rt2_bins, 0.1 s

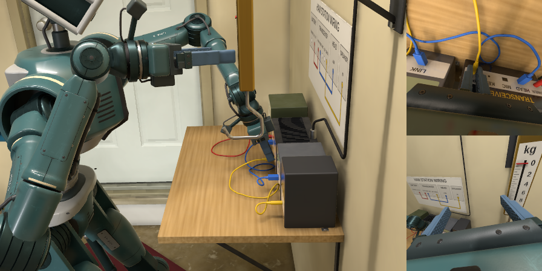R 417 -293 467, 93 37 -7, 37 -91 17, 110. L 530 137 55, 36 0 -93, -1 100 0, 8. Base. Camera 468 -1054 655, -10 91 -40, 99 8 -6

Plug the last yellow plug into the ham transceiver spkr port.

0 128 128 128 128 128 128 0 130 128 128 128 128 128 254 128 128 128
